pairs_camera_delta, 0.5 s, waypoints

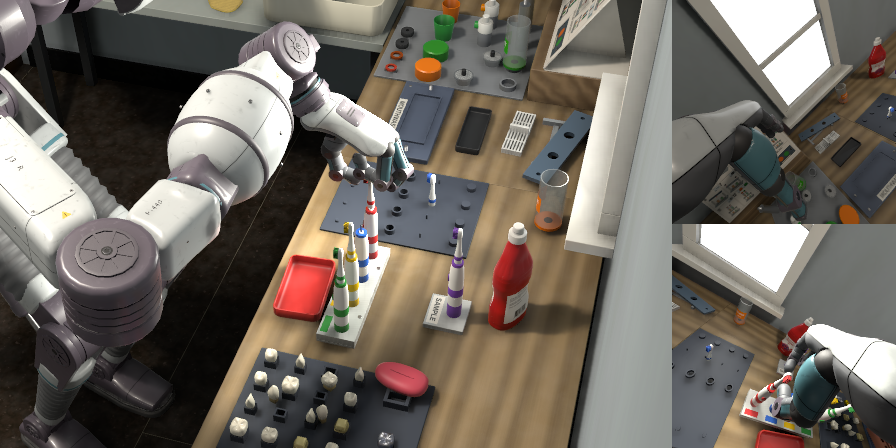R 49 -54 1684, 8 75 66, 91 22 -35, 11, tips 24 35 133, 26 79 135, 9 54 83. L 255 -501 1921, 2 73 68, -83 -37 41, 119, tips 21 13 152, 30 -130 154, 6 -130 154. Camera 1269, -2 -73 -68

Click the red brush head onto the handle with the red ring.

R: position x=+1 y=-10 z=+0 rotation rx=+0.5 ry=-1.0 rz=+1.1 grip=+1 thumb thumb_x=+0 thumb_y=+0 thumb_z=+1 index index_x=-1 index_y=+1 index_z=+1 middle middle_x=+0 middle_y=+0 middle_z=+10 | L: position x=+0 y=+0 z=+0
